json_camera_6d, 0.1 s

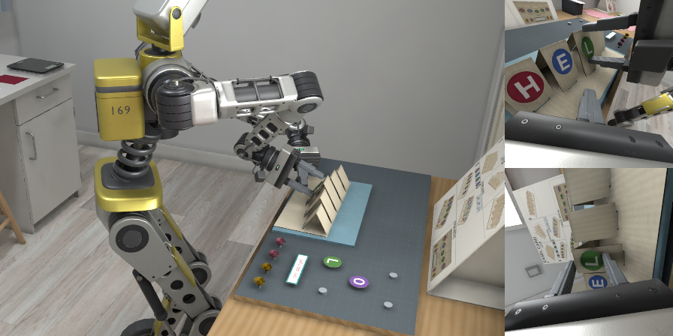R 167 43 1589, 87 49 -11, -39 79 47, 50. L 148 44 1690, 6 79 -61, -100 2 -8, 0. Base. Camera 817, 3 -90 -44
{"right": {"position": [0.167, 0.043, 1.589], "rotation": [-0.314, 0.367, -0.876, -0.389, 0.792, 0.471], "gripper": 0.050}, "left": {"position": [0.148, 0.044, 1.690], "rotation": [0.054, -0.613, -0.788, -0.997, 0.015, -0.080], "gripper": 0.000}, "base": [0.000, 0.000, 0.000]}

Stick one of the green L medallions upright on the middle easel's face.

{"right": {"position": [0.165, 0.050, 1.594], "rotation": [-0.313, 0.363, -0.877, -0.393, 0.791, 0.468], "gripper": 0.051}, "left": {"position": [0.145, 0.057, 1.698], "rotation": [0.068, -0.584, -0.809, -0.996, 0.002, -0.085], "gripper": 0.000}, "base": [0.000, 0.000, 0.000]}
